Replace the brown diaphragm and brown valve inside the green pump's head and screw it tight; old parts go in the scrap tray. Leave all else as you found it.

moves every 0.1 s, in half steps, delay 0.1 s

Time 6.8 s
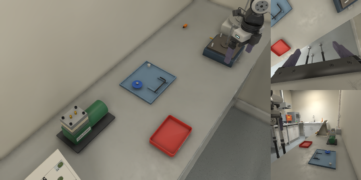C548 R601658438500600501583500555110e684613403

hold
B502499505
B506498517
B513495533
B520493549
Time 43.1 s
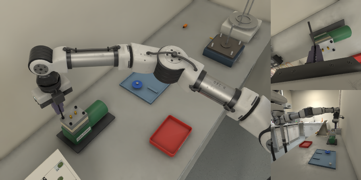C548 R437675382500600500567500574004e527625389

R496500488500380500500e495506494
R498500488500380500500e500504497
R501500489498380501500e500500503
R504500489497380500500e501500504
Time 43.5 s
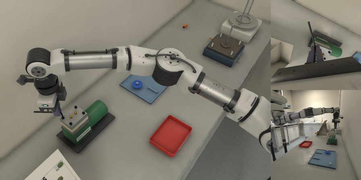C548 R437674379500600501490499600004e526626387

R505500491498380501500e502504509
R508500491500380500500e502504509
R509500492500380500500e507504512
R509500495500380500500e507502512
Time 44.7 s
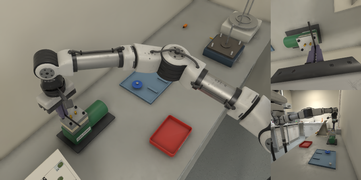C548 R442674378500600500448500414004e530627394

R501498507499426498500
R500494503500470500500
R500488500
R499484498501508502500
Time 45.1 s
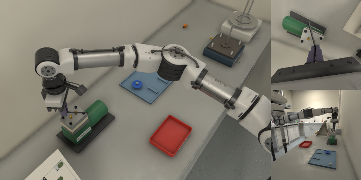C548 R443674380500600500500500400004e531628395

R500484500500546500500
R500486500500588500500e504488499
R505488503500614500500e505486503
R509490505502618499500e511486507
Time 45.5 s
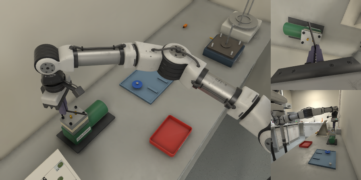C548 R442671380500600500470499404004e531626395

R512496506502620499500e512492511
R513498507502620499500e513492513
R515500509502620499500e514492514
R513498510500620500500e514490514
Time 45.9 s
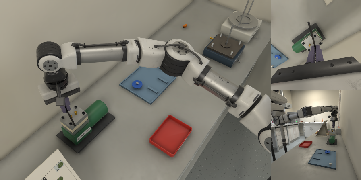C548 R445670381500600500410500457004e533624397

R513498507500620500500e513490513
R513498507502620499500e514494512
R513498507502618499500e514490512
R513498507500618500500e513490513
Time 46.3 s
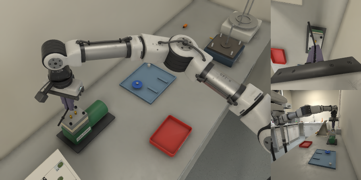C548 R447670382500600500407500538004e536622400

R515498509500620500500e516486513
R515498509500620500500e514486512
R515498509502620499500e515484509
R515500509502620499500e515486509
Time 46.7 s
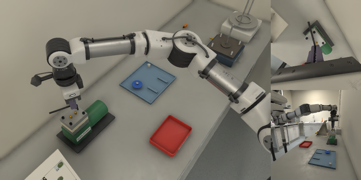C548 R450669384500600500465500594004e539620402

R512498508500620500500e515484509
R513498507500620500500e515484509
R513498507500620500500e516482507
R513498507502620499500e514480504
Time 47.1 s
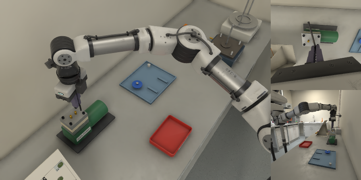C548 R453669386500600500546500589004e541617404

R515498509502620499500e515480506
R515498509500620500500e515480506
R515500509501620502500e514494512
R512498506500612500500e512502511
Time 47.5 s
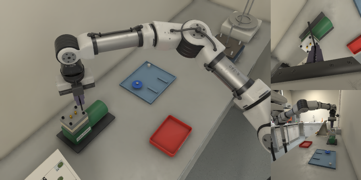C548 R456669387500600500597500526004e545612405

R507498505500572500500
R504500502500530500500
hold
R500500500
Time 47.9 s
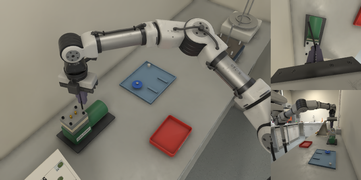C548 R458669388500600499596500473004e546613407

hold
hold
hold
R500508500
R500516500
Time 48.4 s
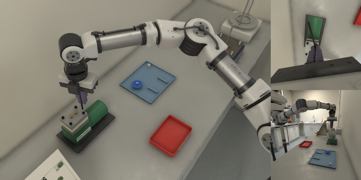C548 R458669388499600500596500473004e546613407

R498520501
R498518501
R500516500
R500512500
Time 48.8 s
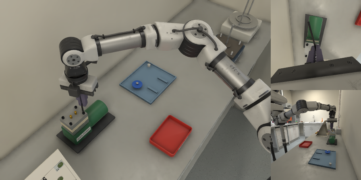C548 R457672388500600500596500473004e546614407

R499508498
R499504496
R502502496
hold
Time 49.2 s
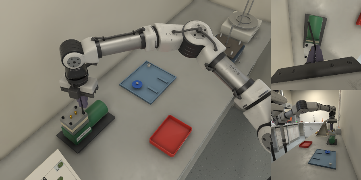C548 R458674388500600500596500473004e546615407

R503502500
R503502503
R501502504
R499502506
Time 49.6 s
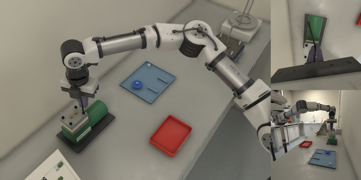C548 R458674388499600500596501474004e546615408

R497502503
R494502502502500499500
R494502499
R496502498
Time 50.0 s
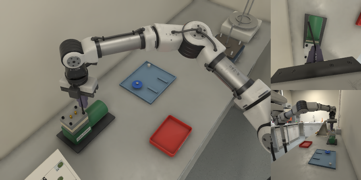C548 R457674388500600499596500474004e546616407

R497502497
R499502496
R500504497501498502500
R500506500498494501500
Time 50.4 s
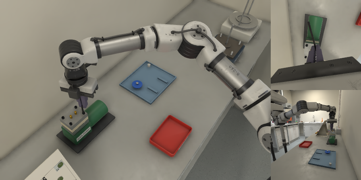C548 R457674388500600500596500474004e545615407

R498506501498484501500
R497506503500472500500
R496506501500466500500e496502498
R496500501500464500500
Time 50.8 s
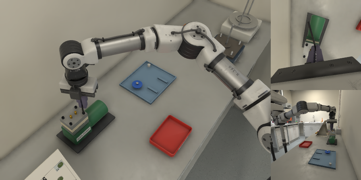C548 R457675388500600500599500487004e546616408

R496500501500464500500
R496500501500462500500
R496500501500458500500
R496500501500458500500
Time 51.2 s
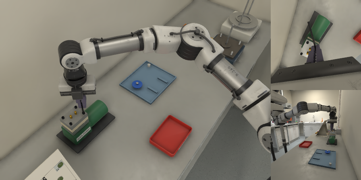C548 R456675388500600500599500513004e545617407

R497500500500472500500
hold
hold
R497500500500472500500e497498497
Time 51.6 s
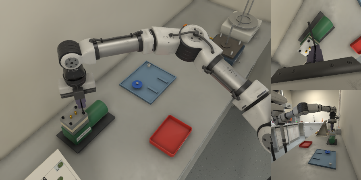C548 R456675388500600500596500529004e544619407

R493500498500440500500
R492500496500408500500e491510495
R491500495500390500500e491512495
R491500492498378501500e492512496
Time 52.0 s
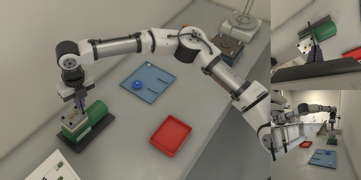C548 R455675387500600500573500568004e543620407

R494500489498376501500e493512498
R496500488498378501500e493512498
R498500488500378503500e496512501
R501500489498376501500e500512503
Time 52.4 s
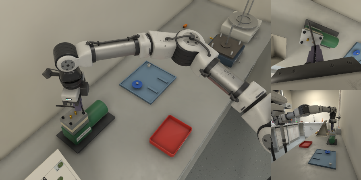C548 R454675385500600500497500600004e541622406

R502500490498376501500e501512504
R505500491500376500500e501512504
R507500492500376503500e506506508
R508502494498376501500e506508508
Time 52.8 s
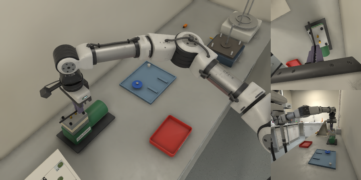C548 R455674383500600500422500563004e541625406

R510502497498378501500e509512511
R510502500500378500500e506508508
R511502501498376501500e509508511
R511502504498376501500e509510511
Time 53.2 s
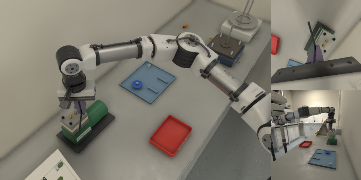C548 R457674382501600500401501483004e543626408

R508502507498376501500e512510511
R508502509498376501500e508510509
R506502511498376501500e508512509
R502502512500376503500e506510508
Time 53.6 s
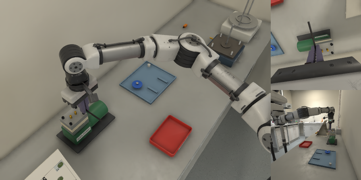C548 R459674384500600499448500414004e544628410

R502502512500384503500e505506506
R499498508498424501500
R498494504500468500500
R497490500
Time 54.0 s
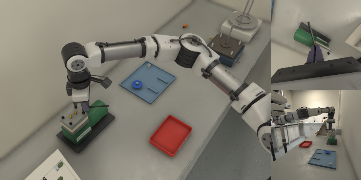C548 R460674386500600499511499401004e545629411

R499484498501508502500
R499482498501550502500
R500482497500596500500e500482497
R498486494500622500500e498478494
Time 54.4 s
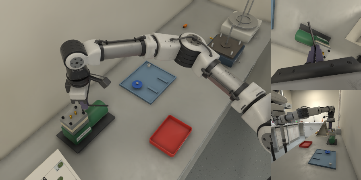C548 R460671385500600500491500400004e545628411

R497490490500628500500e498482494
R498496488502628499500e498490494
R497500487502628499500e498490494
R497500487502628499500e498490494
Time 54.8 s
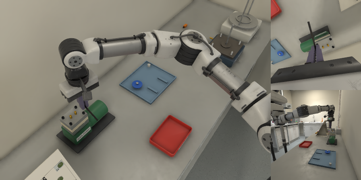C548 R459670384500600500417500444004e545625410

R496500488503628500500e494488492
R497500487503628500500e497484493
R497500487500628500500e498486494
R498500488500628500500e498486494
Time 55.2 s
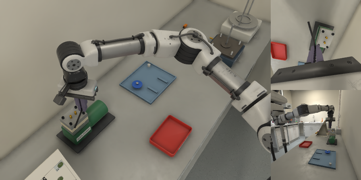C548 R458670381500600501404500529004e544622408

R497498490500628500500e497486493
R496498488500628500500e499484493
R497500487500628500500e499484493
R497500487502628499500e500480490
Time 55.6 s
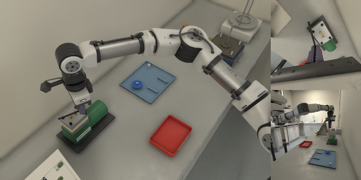C548 R458670379500600500462500592004e544619407

R498502488502626499500e497482490
R496506488500620500500e497488493
R497514490501606502500e499492496
R498512494500566500500
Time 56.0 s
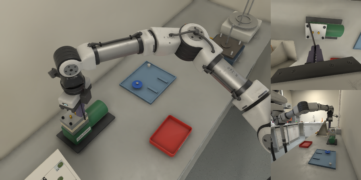C548 R457671376500600500544501590004e543616405

R500506497500528500500
hold
hold
hold
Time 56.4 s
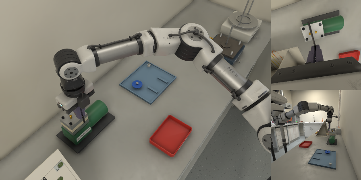C548 R457672375500600500562500579004e543616405

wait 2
R500528500
R500556500
R501562502
R498542501
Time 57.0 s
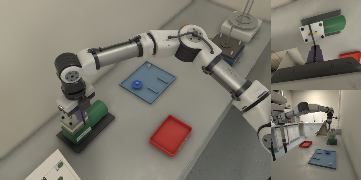C548 R457677375500600500562500579004e542619406

R500520500e500502500
Re499496498
hold
hold
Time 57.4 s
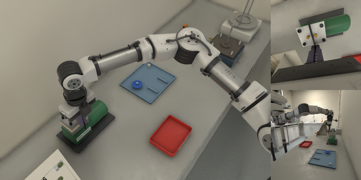C548 R457683376500600500562500579004e542620406

hold
R500502500500500500510
hold
hold
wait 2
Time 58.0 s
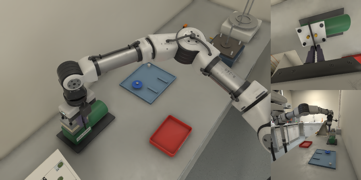C548 R457683376500600500562500579014e542620406

hold
R498498501
R497498503
R495500504
R494500502
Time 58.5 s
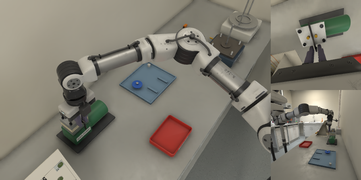C548 R457683376500600500562500579014e542621406

R494500502
hold
hold
hold
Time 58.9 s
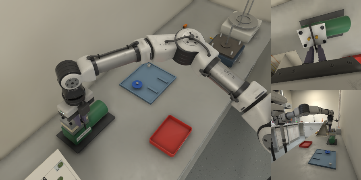C548 R456683376500600500562500579014e541621406

R500500500500500500486
hold
hold
hold
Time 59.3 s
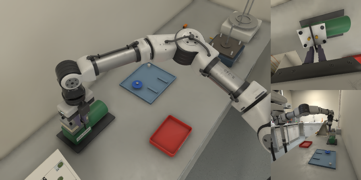C548 R456683376500600500562500579010e541621406

hold
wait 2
R500496500
R500490500
R500478500
